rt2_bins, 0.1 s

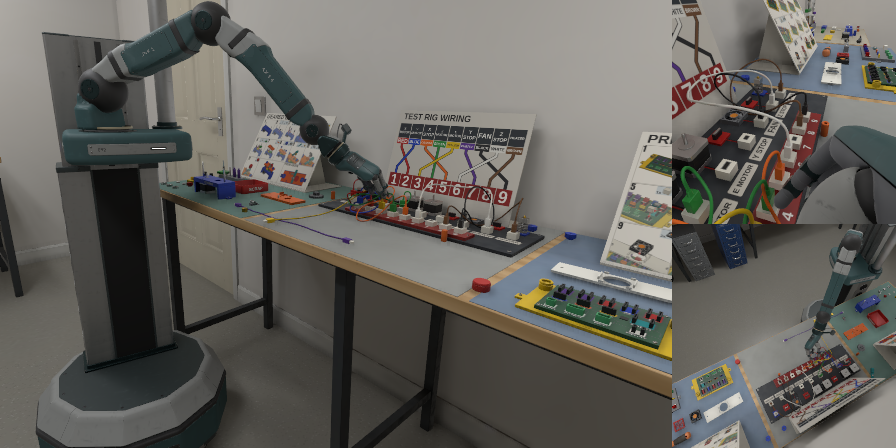R 486 592 78, -16 60 -79, 98 17 -7, 16, tips 15 25 124, 15 68 125, 6 44 74. Base. Camera 1343 -95 297, -81 52 -27, 54 84 3

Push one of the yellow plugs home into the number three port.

0 129 126 136 128 127 127 210 128 128 128 128 128 128 128 128 128 128 128 128
